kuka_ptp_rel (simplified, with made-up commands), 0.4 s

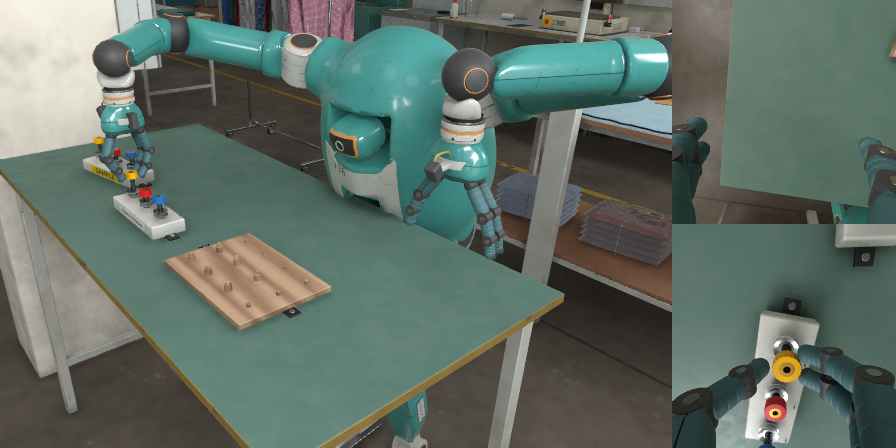R joints 95 85 -70 102 99 -87 -146, 490 -338 87, 0 1 -100, -100 -9 0, 24, tips 0 -21 146, 12 20 147, -12 20 147. L joints 86 111 -56 128 -70 87 -48, 352 361 139, 0 0 -100, 0 -100 0, 126, tips 0 75 145, 12 -74 147, -12 -74 147. Torso joints 428. Camera 1068 763 531, -67 -60 -43, -67 74 2

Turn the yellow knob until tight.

R: PTP_REL {A1 0.03, A2 0.09, A3 -0.30, A4 0.01, A5 0.00, A6 0.24, A7 10.29}
R: GRIP(3.3)
R: SET_thumb({thumb_x 0.0, thumb_y 4.6, thumb_z 0.7})
R: SET_index({index_x 0.0, index_y -1.1, index_z 0.5})
R: SET_middle({middle_x 0.0, middle_y -3.6, middle_z 0.4})
L: PTP_REL {A1 -0.11, A2 -0.12, A3 -0.09, A4 -0.02, A5 -0.11, A6 -0.06, A7 0.04}
